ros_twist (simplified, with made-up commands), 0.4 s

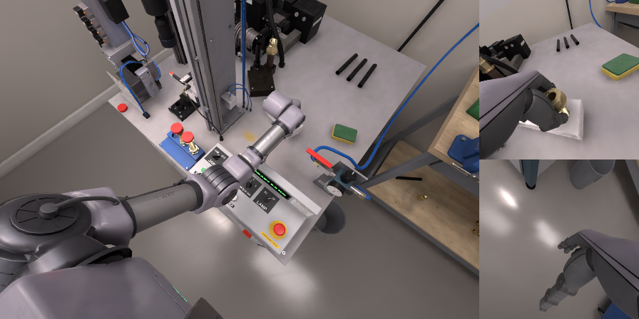R 7 -414 589, -67 -19 -71, 73 -5 -68, 96, tips 15 -12 123, 26 106 124, 5 106 125, -16 106 122, -40 102 103. L 699 156 934, 6 -25 -97, -97 -22 0, 16, tips 15 -31 124, 22 -61 125, 5 -61 125, -11 -40 61, -27 -38 56. Base. Head 40 68. Camera 204 36 1635, 29 24 -93, 64 -77 0

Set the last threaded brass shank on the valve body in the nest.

right_twist: {linear: {x: 0.000, y: 0.000, z: 0.000}, angular: {x: 0.00, y: 0.00, z: 0.00}}
right_gripper: {position: 0.096}
right_thumb: {thumb_x: 0.000, thumb_y: 0.000, thumb_z: 0.000}
right_index: {index_x: 0.000, index_y: 0.000, index_z: 0.000}
right_middle: {middle_x: 0.000, middle_y: 0.000, middle_z: 0.000}
right_ring: {ring_x: 0.000, ring_y: 0.000, ring_z: 0.000}
right_little: {little_x: 0.000, little_y: 0.000, little_z: 0.000}
left_twist: {linear: {x: 0.000, y: 0.000, z: 0.013}, angular: {x: 0.00, y: 0.00, z: 0.00}}
left_gripper: {position: 0.001}
left_thumb: {thumb_x: 0.002, thumb_y: -0.008, thumb_z: -0.007}
left_index: {index_x: -0.003, index_y: 0.003, index_z: -0.003}
left_middle: {middle_x: 0.000, middle_y: 0.005, middle_z: -0.002}
left_ring: {ring_x: 0.000, ring_y: -0.003, ring_z: -0.011}
left_little: {little_x: 0.000, little_y: -0.002, little_z: -0.006}
cmd_vel: {linear: {x: 0.000, y: 0.000}, angular: {z: 0.000}}
head: {pan: 0.00, tilt: 0.00}
